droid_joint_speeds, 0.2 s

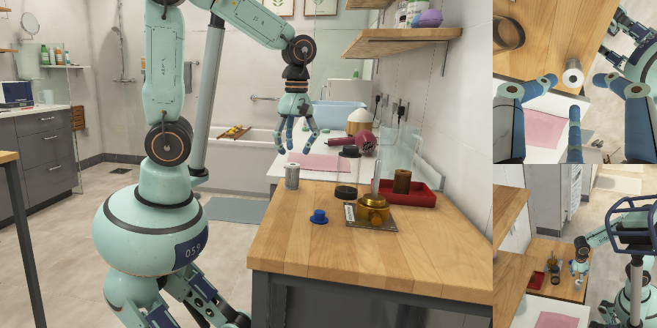R joints -35 -13 124 -8 60 -146, 250 167 117, 0 0 -100, -100 -8 0, 55, tips 0 -35 147, 31 18 146, -31 18 146. Torso joints 150. Base. Camera 564 -656 319, -47 84 -28, 87 49 2

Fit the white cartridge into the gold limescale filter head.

[0.02, 0.05, 0.10, -0.01, -0.15, 0.00, 0.61, 0.000, 0.000, 0.000, 0.000, 0.000, 0.000, 0.000, 0.000, 0.000, 0.000, 0.000, 0.000, 0.00]
